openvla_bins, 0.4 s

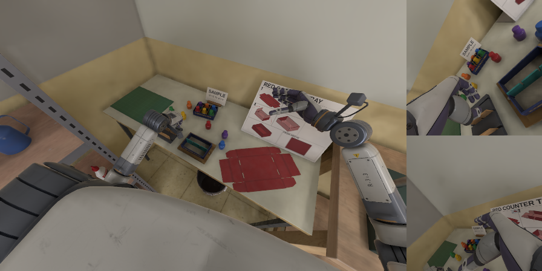R 259 -125 492, -89 -13 44, 36 -80 48, 96, tips 15 -12 123, 21 106 124, 4 106 125, -13 107 122, -28 104 102. L -149 -47 736, -18 39 90, -52 74 -42, 15, tips 15 -32 124, 24 -62 125, 6 -62 125, -10 -40 66, -21 -39 59. Base. Camera 674, 0 -58 -81

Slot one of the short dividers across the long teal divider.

128 128 128 128 128 128 255 128 128 128 128 128 128 128 128 128 128 128 128 128 128 128 99 125 154 122 130 127 40 128 128 128 128 128 128 128 128 128 128 128 128 128 128 128 128 128 128
